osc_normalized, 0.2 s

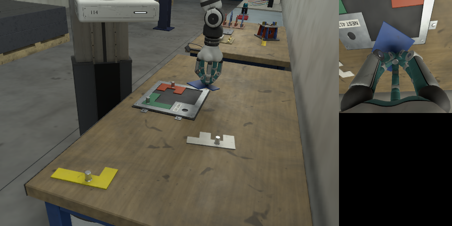R 360 371 95, 1 0 -100, 15 99 0, 10, tips 0 -14 146, 12 -4 146, 7 10 146, -8 10 146, -13 -4 146. Base. Camera 1318 -177 519, -81 33 -48, 35 94 6

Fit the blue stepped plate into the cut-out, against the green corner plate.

[-0.079, -0.317, -0.019, -0.017, 0.014, 0.347, 0.66, 0.000, 0.000, 0.000, 0.000, 0.000, 0.000, 0.000, 0.000, 0.000, 0.000, 0.000, 0.000, 0.000, 0.000, 0.000, 0.000, 0.000, 0.000]
